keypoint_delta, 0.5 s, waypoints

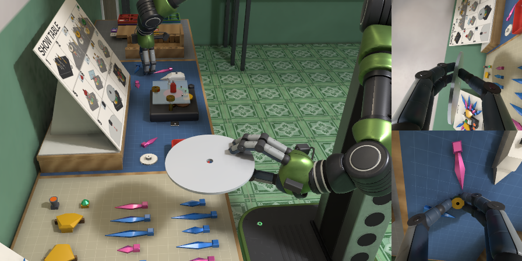R -164 607 1306, 0 100 0, 39 0 -92, 16, tips 0 -17 144, 12 16 146, -12 16 146. L 89 447 603, -91 -17 37, -16 98 7, 0, tips 0 9 144, 12 -7 146, -12 -6 145. Base. Camera 625, 1 56 83, 100 -2 0

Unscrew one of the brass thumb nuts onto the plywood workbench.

R501501500493500515506500485t500492500i500509500m500509500 L500500499500501501500501501t500477488i500528482m500524485 B500500500
